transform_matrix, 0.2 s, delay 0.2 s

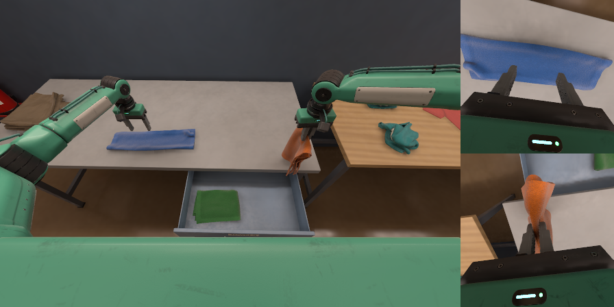R 555 -283 1050, -1 -6 -100, -1 100 -6, 9. L 690 418 959, 0 0 -100, 0 100 0, 70. Base. Head 0 54. Camera 129 0 1541, 58 0 -81, 0 -100 0
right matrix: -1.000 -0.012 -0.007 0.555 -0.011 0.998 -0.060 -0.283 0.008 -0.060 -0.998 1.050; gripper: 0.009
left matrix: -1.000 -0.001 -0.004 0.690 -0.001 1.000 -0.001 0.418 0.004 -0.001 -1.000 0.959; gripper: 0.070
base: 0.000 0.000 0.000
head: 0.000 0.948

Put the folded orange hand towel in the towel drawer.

right matrix: -1.000 0.002 -0.008 0.519 0.003 0.996 -0.091 -0.322 0.008 -0.091 -0.996 1.050; gripper: 0.005
